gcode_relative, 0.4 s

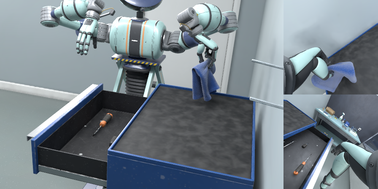R 517 -89 342, 0 0 -100, 100 0 0, 96, tips 15 -12 123, 21 106 124, 4 106 125, -13 107 122. L 507 440 338, -1 1 -100, -1 -100 -1, 1, tips 12 -37 123, 16 -60 124, 6 -45 63, -10 -43 55. Camera 1979 574 779, -89 -25 -38, -29 96 6

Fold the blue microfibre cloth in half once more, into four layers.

T2 G91 G1 X2.1 Y19.9 Z-33.7 A-3.5 B-0.1 C0.2 S0.1
